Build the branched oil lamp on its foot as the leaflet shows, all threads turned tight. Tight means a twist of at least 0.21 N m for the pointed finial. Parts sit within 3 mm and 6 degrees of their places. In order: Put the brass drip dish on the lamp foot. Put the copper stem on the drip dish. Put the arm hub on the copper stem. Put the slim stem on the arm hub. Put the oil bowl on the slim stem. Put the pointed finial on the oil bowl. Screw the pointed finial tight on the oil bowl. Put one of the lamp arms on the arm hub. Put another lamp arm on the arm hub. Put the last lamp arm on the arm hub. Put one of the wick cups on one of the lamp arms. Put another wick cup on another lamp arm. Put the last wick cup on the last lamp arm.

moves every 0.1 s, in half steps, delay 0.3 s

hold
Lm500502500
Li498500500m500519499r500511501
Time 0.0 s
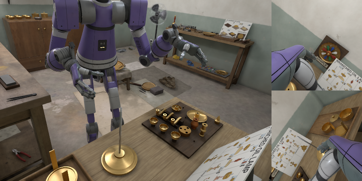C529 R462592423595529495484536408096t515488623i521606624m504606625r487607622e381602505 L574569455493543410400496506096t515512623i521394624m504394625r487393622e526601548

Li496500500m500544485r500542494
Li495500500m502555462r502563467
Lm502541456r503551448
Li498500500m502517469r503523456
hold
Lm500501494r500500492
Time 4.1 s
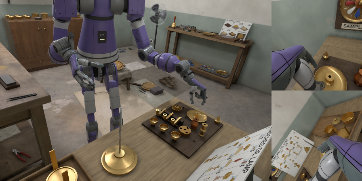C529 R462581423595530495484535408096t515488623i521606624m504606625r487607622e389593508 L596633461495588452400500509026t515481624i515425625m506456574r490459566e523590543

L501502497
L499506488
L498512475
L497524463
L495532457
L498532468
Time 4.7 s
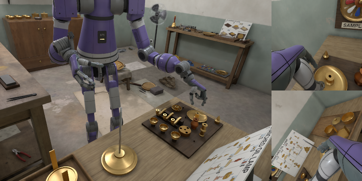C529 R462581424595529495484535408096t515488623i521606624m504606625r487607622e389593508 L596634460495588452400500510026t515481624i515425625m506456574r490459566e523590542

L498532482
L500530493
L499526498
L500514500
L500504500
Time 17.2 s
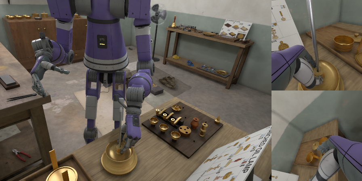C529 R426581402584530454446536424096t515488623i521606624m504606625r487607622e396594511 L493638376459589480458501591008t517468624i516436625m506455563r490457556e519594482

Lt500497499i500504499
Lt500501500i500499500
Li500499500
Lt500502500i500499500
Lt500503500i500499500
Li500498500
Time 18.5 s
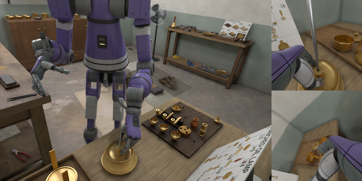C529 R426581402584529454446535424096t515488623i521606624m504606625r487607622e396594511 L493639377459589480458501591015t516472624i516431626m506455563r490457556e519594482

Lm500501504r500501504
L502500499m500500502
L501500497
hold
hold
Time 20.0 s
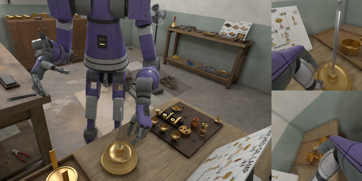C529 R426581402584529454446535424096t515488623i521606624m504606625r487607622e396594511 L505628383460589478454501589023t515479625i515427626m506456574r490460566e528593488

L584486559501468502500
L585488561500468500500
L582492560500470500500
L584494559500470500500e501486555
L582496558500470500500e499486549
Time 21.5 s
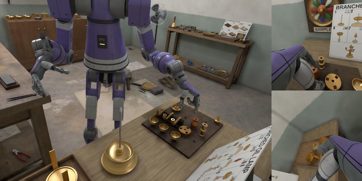C529 R426581402584529454446535424096t515488623i521606624m504606625r487607622e396594510 L575625432489589455403500523026t515481625i515425626m506456574r490460566e527585529

L517502510
hold
hold
hold
L497506488
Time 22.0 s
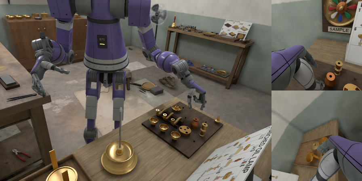C529 R426581402584529454446535424096t515488623i521606624m504606625r487607622e396594511 L586626439495588453401499510026t515481625i515425626m506456574r490460566e529583532

L498514475
L496524462
L494530456501500497500
L495532465
L497532481
L497532492
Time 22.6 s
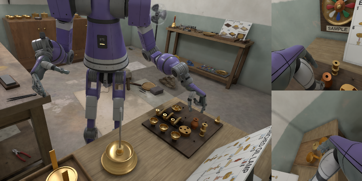C529 R426581402584529454446535424096t515488623i521606624m504606625r487607622e396594511 L585629435495588454401499510026t515481625i515425626m506456574r490460566e529585527

L501526497
L500514500
L500504500
hold
Lt500495500i500504500
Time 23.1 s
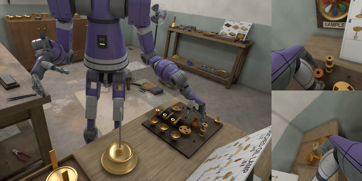C529 R426581402584529454446535424096t515488623i521606624m504606625r487607622e396594511 L585637429496589454401501510026t515481625i515425626m506456574r490460566e527589521

Lt500493500i500506500
Li500506500
Lt500494500i500506500
Lt500495500i500506500
Lt500495500i500507500
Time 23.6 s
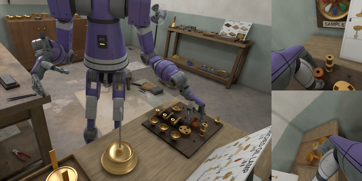C529 R426581402584529454446535424096t515488623i521606624m504606625r487607622e396594511 L585638429496589454401501510019t515476625i515429626m506456574r490460566e526589521

Lt500495500i500507500
Lt500495499i500502499
Lt501494498i501508497
Lt501488496i502515495m500500497r500500497
Lt502483494i503520493
Li503519494m500500497r500500497
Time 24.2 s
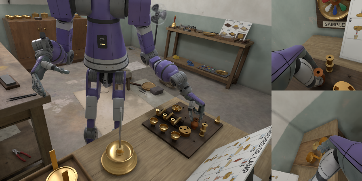C529 R426581402584529454446535424096t515488623i521606624m504606625r487607622e396594511 L585638429496589454401501510010t515470625i515435626m506456574r490460566e526589521

Li503517494m500500497r500500497
Lm500500497
Lm500500497r500500497
hold
Lm500500497r500499497
hold
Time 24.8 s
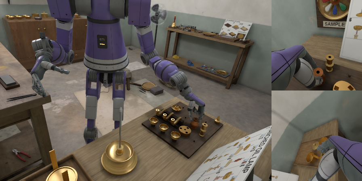C529 R426581402584529454446535424096t515488623i521606624m504606625r487607622e396594511 L585638429496589454401501510008t515469624i515437625m507456569r490460561e526589521

L501498502
Lm500500497r500499498
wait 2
L500484500
L498468501
L493458497500502500500
L487454492500506500500e518490509
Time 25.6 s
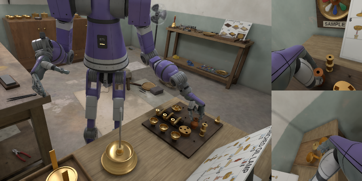C529 R426581402584529454446535424096t515488623i521606624m504606625r487607622e396594511 L585638429496589454401501510008t515469624i515437625m507456563r490458556e526589521

L465450477500516500500e523488509
L444448463500524500500e522490504
L433446458500528500500
L425442454501532502500
L424442452501532502500
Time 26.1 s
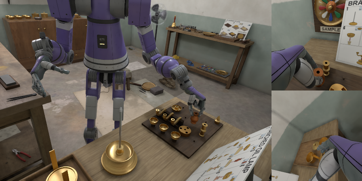C529 R426581402584529454446535424096t515488623i521606624m504606625r487607622e396593511 L581627427493589454401501516007t515469624i516438625m507456563r490458556e530587523

L426440451498534501500
L427442453498532501500
L426442451500532500500e540496459
L427442453500532500500
L427440453499532503500
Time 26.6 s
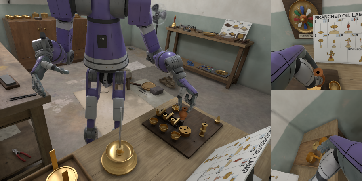C529 R426581402584530454446535424096t515488623i521606624m504606625r487607622e396593511 L561612414480589458410501544007t515469624i516438625m507456563r490458556e537586519

L425438449498534501500
L425440449500534500500
L426442451500532500500
L426442451500532500500
L424440452499532503500
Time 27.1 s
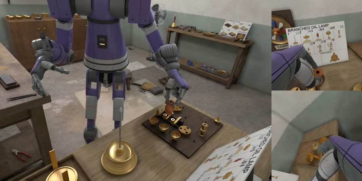C529 R426581402584529454446535424096t515488623i521606624m504606625r487607622e396594510 L540597401469589466427501569007t514469624i516438625m507456563r490458556e546585504

L427442453499532503500
L430444453500530500500
L438450458500526500500
L452460468498520501500
L470474481498514501500
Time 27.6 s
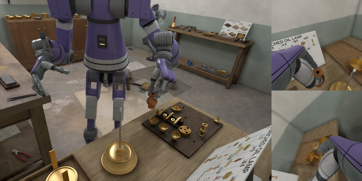C529 R426581402584530454446535424096t515488623i521606624m504606625r487607622e396594511 L518581388460589478452500588007t514469624i516438625m507456563r490458556e549581479

L486486493
L496494498t503483495i502516495m500499500r500499500
hold
hold
hold
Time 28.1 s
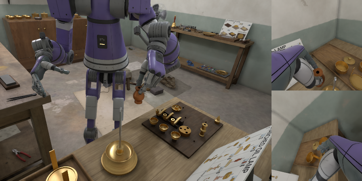C529 R426581402584530454446536424096t515488623i521606624m504606625r487607622e396594511 L507572381457589484467501594007t514469624i516438625m507456563r490458556e547577464

hold
hold
L500500500
hold
hold
hold
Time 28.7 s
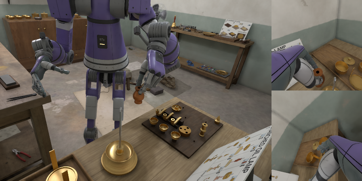C529 R426581402584529454446535424096t515488623i521606624m504606625r487607622e396594511 L507572381456589484467501594007t515468624i515437625m507455563r490457556e547577465

L488500496
L471500489
L452502482
L439502478
L446502481
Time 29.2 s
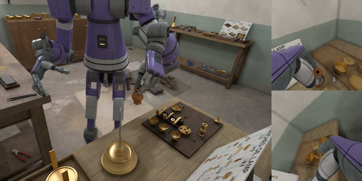C529 R426581402584530454446535424096t515488623i521606624m504606625r487607622e396594511 L505573380456589484467501594007t515468624i515437625m507455563r490457556e546578464

L464502486
L483500492
hold
hold
hold
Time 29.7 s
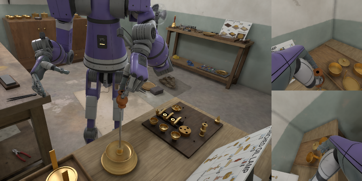C529 R426581402584529454446536424096t515488623i521606624m504606625r487607622e396594510 L492574375457589484467501594007t515468624i515437625m507455563r490457556e538578457

L498500501
L498504501
L500506500
L500508500
L501510502
L501510502
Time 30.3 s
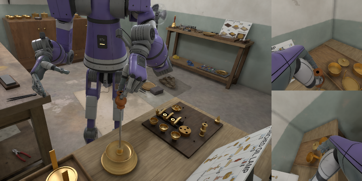C529 R426581402584529454446536424096t515488623i521606624m504606625r487607622e396594511 L492575375456589484467501594007t515468624i515437625m507455563r490457556e537579457

hold
hold
hold
L501500502497500502500
L502504503494500506500
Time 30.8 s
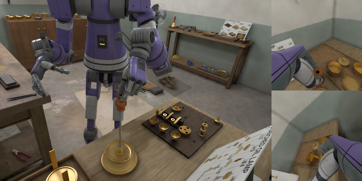C529 R426581402584530454446535424096t515488623i521606624m504606625r487607622e396594511 L492577375456589484467501594007t515468624i515437625m507455563r490457556e537580458

L502516503
L502530503497500502500
L501550502
L500566500
L500572500
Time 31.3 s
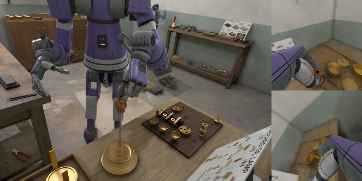C529 R426581402584529454446535424096t515488623i521606624m504606625r487607622e396594511 L492580376454587482467502594007t515468624i515437625m507455563r490457556e537581461

L501576502
L501574502
L500576500
L500576500e497508524
L501574502
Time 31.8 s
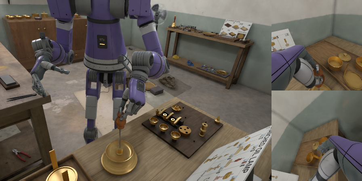C529 R426581402584530454446536424096t515488623i521606624m504606625r487607622e396594511 L493599376454587481467503594007t515468624i515437625m507455563r490457556e537586471

L501564502
L500552500
L500536500
L501524502
hold
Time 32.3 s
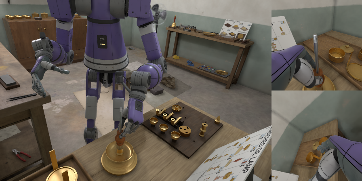C529 R426581402584530454446535424096t515488623i521606624m504606625r487607622e396594511 L493619376454587481467503594007t515468624i515437625m507455563r490457556e535588478

hold
L500502500
hold
L500504500t501488496i502513496
Lt500496499i500504499
Lt500501500i500499500
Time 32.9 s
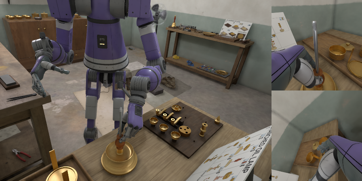C529 R426581402584529454446536424096t515488623i521606624m504606625r487607622e396594511 L493623376454587481467503594007t515468624i515437625m507455563r490457556e534589479

Lt500501500i500499500
Lt500502500i500498500
Lt500502500i500498500
Lt500503500i500497500
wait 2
Lm500501505r500502504
Lm500501506r500503506
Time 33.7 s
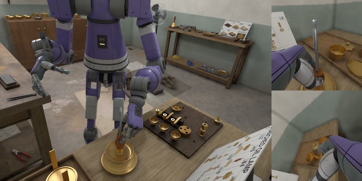C529 R426581402584529454446536424096t515488623i521606624m504606625r487607622e396594511 L493624376454587481467503594014t515473624i515433626m507455563r490457556e533589479

Lt500501500m500500506r500502508
Lm499499504
Li500501500m499499503r500500504
hold
L500498500t500502500i500499500m500500502
L507488503
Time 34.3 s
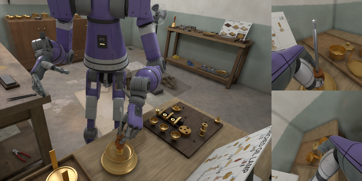C529 R426581402584529454446535424096t515488623i521606624m504606625r487607622e396594511 L493624376454587481467503594016t515474624i515432626m507456570r490460564e533589479

L516478506m500500502
L531466513
L546462517500502500500t500502500i500498500m500501501
L566474526500506500500t500508500i500492500m500501501
L578494534502512499500t500513500i500487500
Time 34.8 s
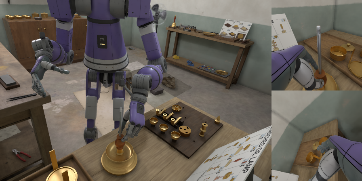C529 R426581402584529454446535424096t515488623i521606624m504606625r487607622e396594511 L494621376454587481466503594018t515476624i515430626m506456572r490460566e535589479

L588508537502516499500t500517500i500484500
L588518537502520499500
L589524539502522499500
L589524539502520499500
L589524539502520499500
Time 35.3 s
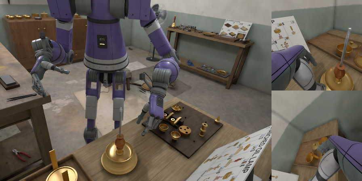C529 R426581402584529454446535424096t515488623i521606624m504606625r487607622e396594511 L515617385453587486476503597040t515491624i515415626m506456574r490460566e552580487

L589522539502520499500
L589522539502520499500
L592524539502520499500
L589524539502520499500
L586522538502520499500
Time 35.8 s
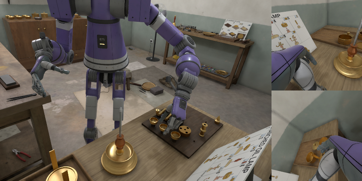C529 R426581402584529454446535424096t515488623i521606624m504606625r487607622e396594511 L540624397453588496495502600046t515495624i515412626m506456574r490460566e571562493

L586524538502522499500
L587524540502522499500
L581522537501520497500
L575520532501518497500
L552514523502512499500
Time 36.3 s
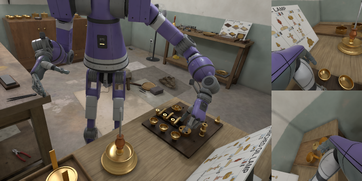C529 R426581402584529454446535424096t515488623i521606624m504606625r487607622e396594511 L564630408454588506515501599046t515495624i515412626m506456574r490460566e571561494

L533508516502508499500
L517506508
hold
L500500500
hold
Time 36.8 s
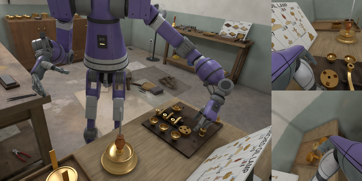C529 R426581402584530454446535424096t515488623i521606624m504606625r487607622e396594511 L580634415455589512526501596046t515495624i515412626m506456574r490460566e569563485

L498500501
L489506502
L479514505502502499500
L467524508
L460530508499500498500
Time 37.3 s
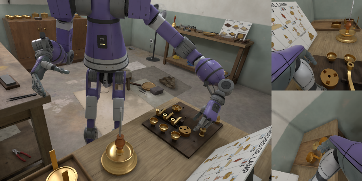C529 R426581402584529454446535424096t515488623i521606624m504606625r487607622e396594511 L579634415456589512526500596046t515495624i515412626m506456574r490460566e569562484

L470532509
L485530506
L494528502
L497526499
L499516498
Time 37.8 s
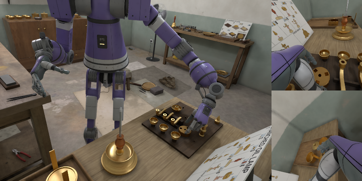C529 R426581402584529454446535424096t515488623i521606624m504606625r487607622e396594511 L571642417457589512527500596046t515495624i515412626m506456574r490460566e567566489

L500504500
hold
Lt500496500i500501500
Lt500493500i500503500
hold
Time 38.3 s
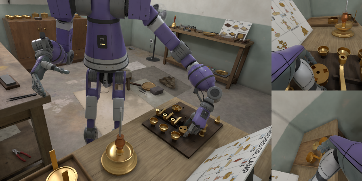C529 R426581402584529454446535424096t515488623i521606624m504606625r487607622e396594511 L571646417457589513527500596046t515495624i515412626m506456574r490460566e565569486

Lt500495500i500503500
Lt500496500i500504500
hold
Lt500501500i500499500
Lt500493500i500507500m500500499r500500499
Lt501484498i501516498m500500497r500500497
Lt502477496i502524496
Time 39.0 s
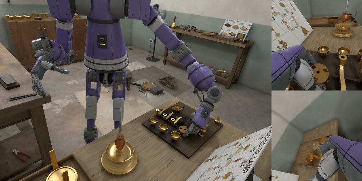C529 R426581402584529454446535424096t515488623i521606624m504606625r487607622e396594511 L571646417457589512527500596037t515487624i515416626m506456574r490460566e565569486

Li502522497m500500497r500500497
Lt502476495i502524496m500500497r500500497
Lm500500497
Lt501477496m500500497r500500497
Lm500500497r500499497
L500498500
L500486500m500500497r500499498
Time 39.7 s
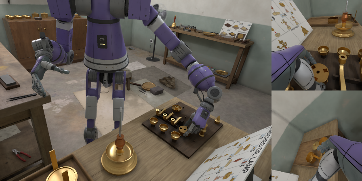C529 R426581402584529454446535424096t515488623i521606624m504606625r487607622e396594511 L571646417457589512527500596034t515485624i515417625m506456568r490460560e565569486

L500472500
L498456497500498500500
L491446494500496500500m500499498r500499499
L478434486500492500500
L464424479501486502500e531454539
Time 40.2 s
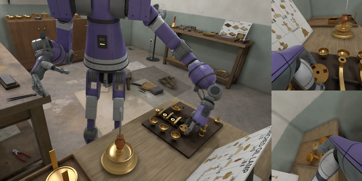C529 R426581402584529454446535424096t515488623i521606624m504606625r487607622e396594511 L571642417457589513527499596034t514485624i515418625m506456564r490459557e566567489

L452416472499482503500e534444535
L447414471498480501500e534440525
L441418470500480500500t504476495r500499499e531438513
L436422466498482501500e528436495
L432426459499482503500
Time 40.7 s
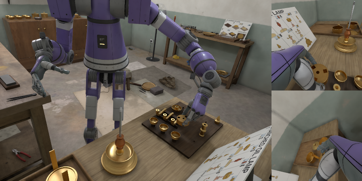C529 R426581402584529454446535424096t515488623i521606624m504606625r487607622e396594511 L562623412456589508515499599034t514485624i515418625m506455563r490458556e574556498

L425436461499480503500
L423442461499480503500e512458461
L418444457499480503500e496510466
L421444454499480503500
L424446455500480500500
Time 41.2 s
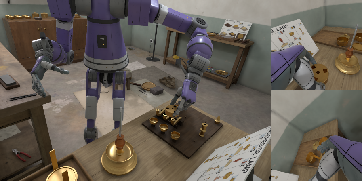C529 R426581402584530454446535424096t515488623i521606624m504606625r487607622e396593511 L543604402456590500498499600034t515485624i515417625m506455563r490457555e582538496

L421444454500480500500
L421446454498480501500
L425448457498480501500
L433452461498484501500
L447462471498488501500
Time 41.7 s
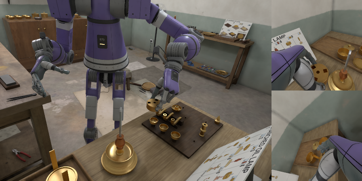C529 R426581402584530454446535424096t515488623i521606624m504606625r487607622e396594510 L521590389456589492479499598034t515485624i515417625m506455563r490457555e576551485

L467476484500492500500
L486488493
hold
hold
hold
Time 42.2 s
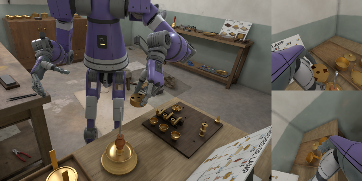C529 R426581402584530454446536424096t515488623i521606624m504606625r487607622e396594510 L507581381457589486467499595034t515485624i515417625m506455563r490457555e564563468

L488498496
L470500491500498500500
L453502484
L442504482500498500500
L448504484
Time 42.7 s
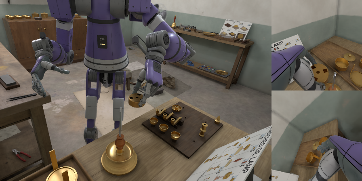C529 R426581402584530454446535424096t515488623i521606624m504606625r487607622e396594510 L505581380457589486467499594034t515485624i515417625m506455563r490457555e563564467

L463502489
L482498495
L496498501
L501502502
L500506500
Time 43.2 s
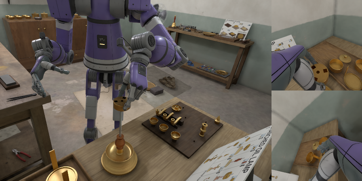C529 R426581402584530454446536424096t515488623i521606624m504606625r487607622e396594510 L493582376457589485466499594034t515485624i515417625m506455563r490457555e553569459

L500508500
L500508500
L501504502
hold
hold
